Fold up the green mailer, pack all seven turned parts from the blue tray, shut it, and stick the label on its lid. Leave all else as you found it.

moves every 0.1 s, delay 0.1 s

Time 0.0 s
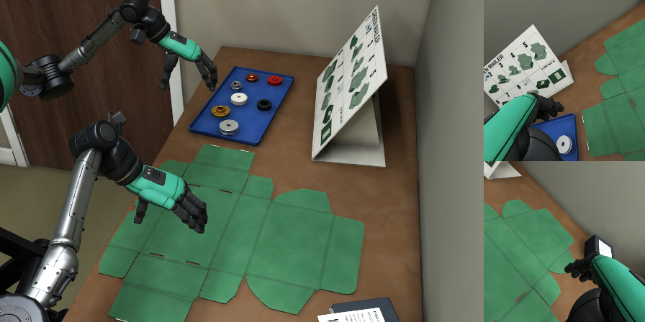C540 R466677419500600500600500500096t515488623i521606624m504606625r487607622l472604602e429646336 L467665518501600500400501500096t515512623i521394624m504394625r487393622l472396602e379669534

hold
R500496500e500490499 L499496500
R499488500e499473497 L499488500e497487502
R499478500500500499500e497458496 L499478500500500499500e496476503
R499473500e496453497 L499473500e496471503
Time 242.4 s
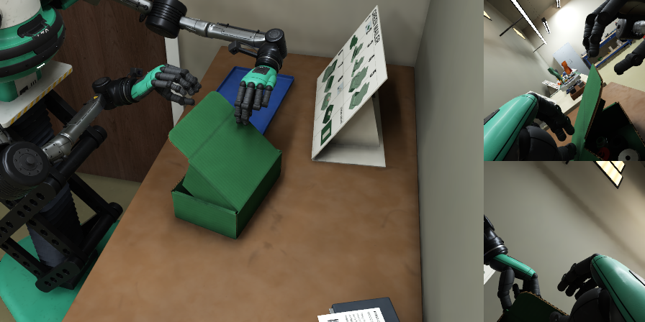C540 R473660504586544473541410486030t515525624i521569626m504570625r488570621l473572609e392665440 L501676499481582446528558577009t515465624i524441625m506441625r490460566l478461559e448650583

R524473493509500529500e520488509 Lt500501501
R524474493510500529500e524486514
R524474492510500529500e529479515
R523480493509500529500e530477517 Lt500501500
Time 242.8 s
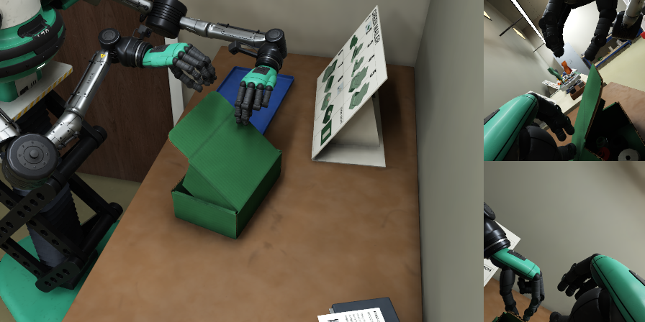C540 R481650501560577481574437476030t515525624i521569626m504570625r488570621l473572609e401659445 L501676499481582446528558577009t515465625i524441625m506441625r490460566l478461559e448650583

R520489494509500529500e526479519
R515501495509500530500e522478515 Lt501502500
R512510496510500530500e520472506
R510515496509500529500e518467499
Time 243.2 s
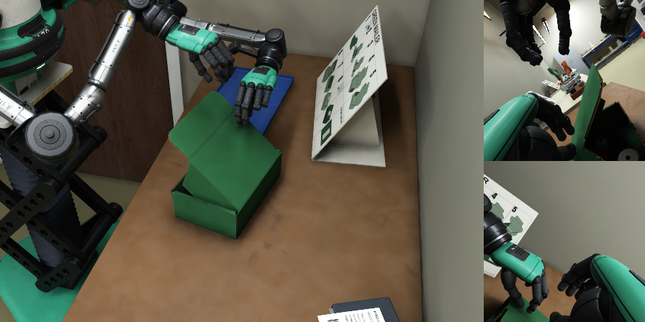C540 R487648499523597493592476470030t515525624i521569626m504570625r488570621l473572609e411649450 L501676499481582446528558577009t515465624i524441625m506441625r490460566l478461559e448650583

R510517496509500529500e517465498 Lt501502500
R508514497508500523500e512472499
hold
hold
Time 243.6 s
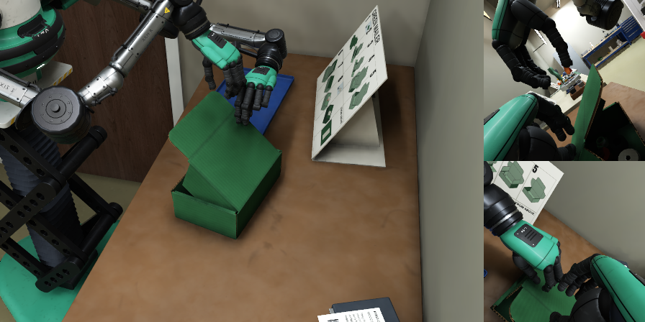C540 R490654498487599504594514470030t515525624i521569626m504570625r488570621l473572609e416638450 L501676499481582446528558577010t515466624i524441625m506441625r490460566l478461559e448650583

hold
hold
hold
hold
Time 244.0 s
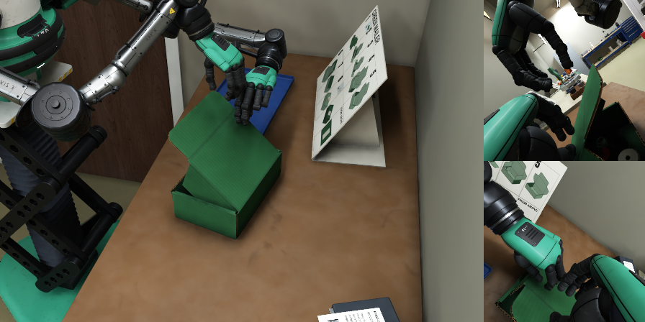C540 R490654498487599505594514470030t515525624i521569626m504570625r488570621l473572609e416638450 L501676499481582446528558577010t515466624i524441625m506441625r490460566l478461559e448650583

R501501499
hold
Lt502501501
hold
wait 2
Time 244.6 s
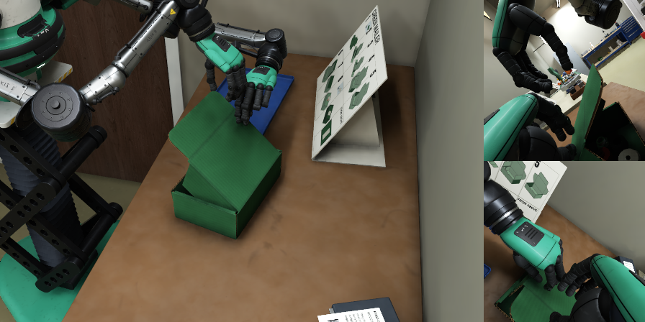C540 R490655498487599505594514470030t515525624i521569626m504570625r488570621l473572609e416639450 L501676499481582446528558577010t515466624i524441625m506441625r490460566l478461559e448650583

R499499501 L498500501 B501502498
R498499502 L497500502500499500500 B502503496
R497500504500499501500 L496500504500498500500 B503505493
R495501505500498501500 L495500505500498500500 B505507490
R493500505500497500500 L493500506500498500500 B506510487
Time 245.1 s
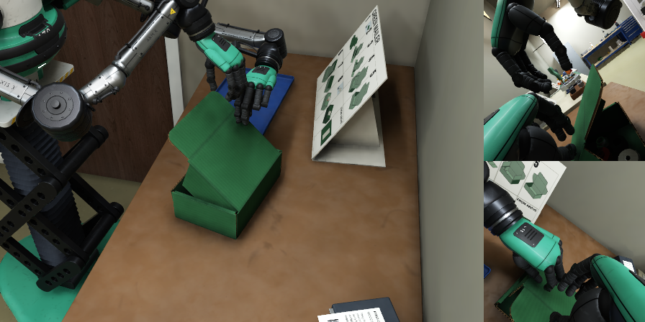C540 R490655498487599505594514469030t515525624i521569626m504570625r488570621l473572609e416639450 L501676499481582446528557577010t515465625i524441625m506441625r490460566l478461559e450652586

R493500506500496500500 L493500508500497500500e494505519 B507511485
R493500507500496500500 L492501509500496500500 B508512483
R492499507500497500500 L491500509500496501500 B509513482
R492500507500497500500 L491500508500497501500 B509513481
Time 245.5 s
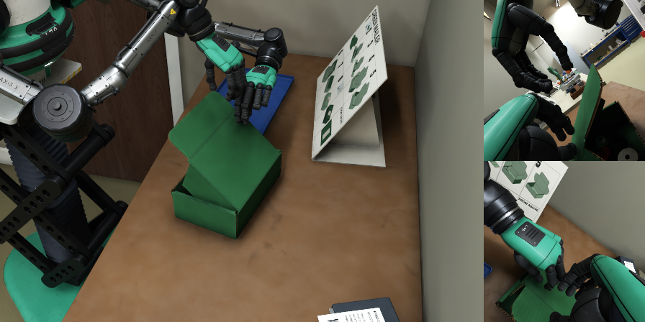C540 R490655498487599505594514470030t515525624i521569626m504570625r488570621l473572609e417640451 L501676500481582446528557577009t515465624i524441625m506441626r490460566l478461559e454654593

R491500507500496500500 L491500509500497500500t501503501 B509513481
R491500507500496500500 L490500508500496500500 B509513482
R492499506500497500500 L491500508500496500500t500503500 B508513483
R493499506500497500500 L492501507500497500500 B507511484
